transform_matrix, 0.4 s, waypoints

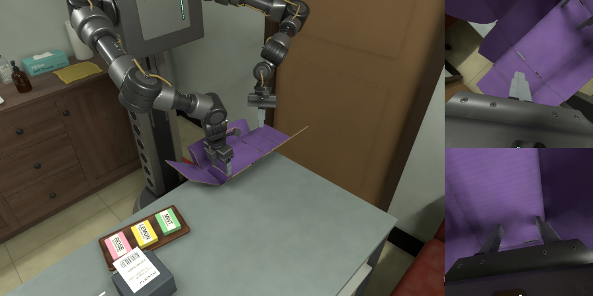R 481 -73 797, 0 10 -99, 100 0 0, 68. L 468 162 877, 21 -27 -94, -82 -57 -2, 0. Base. Camera 1193 -676 1609, -60 52 -61, 68 73 -5
right matrix: -0.002 1.000 0.001 0.481 0.995 0.002 0.105 -0.073 0.105 0.002 -0.995 0.797; gripper: 0.068
left matrix: 0.529 -0.823 0.207 0.468 -0.777 -0.568 -0.272 0.162 0.341 -0.017 -0.940 0.877; gripper: 0.000
base: 0.000 0.000 0.000

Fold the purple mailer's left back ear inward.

right matrix: -0.003 1.000 0.005 0.480 0.994 0.003 0.107 -0.075 0.107 0.005 -0.994 0.789
left matrix: 0.271 -0.954 0.126 0.502 -0.877 -0.298 -0.377 0.198 0.397 -0.008 -0.918 0.867
base: 0.000 0.000 0.001
